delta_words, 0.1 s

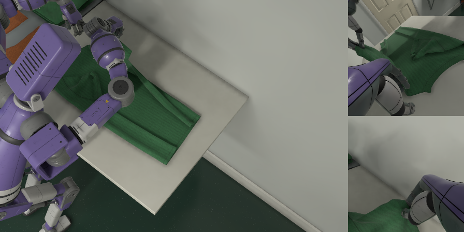R -98 1514 1268, 9 99 14, 53 -17 83, 0, tips 14 45 122, 16 58 126, 4 54 124, -13 50 122. L -290 1609 1352, 0 100 0, -72 0 69, 32, tips 15 -23 124, 21 -70 125, 4 -71 125, -12 -71 122. Base. Camera 2507, 10 86 50, 99 -11 0

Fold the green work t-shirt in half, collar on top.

R left 14 near 19 tipaway 2 ccw 2 tipright 1t505522489i504478491m501494497r500500500 L right 0 open 1t500499500i500500500m500500500 B500500500
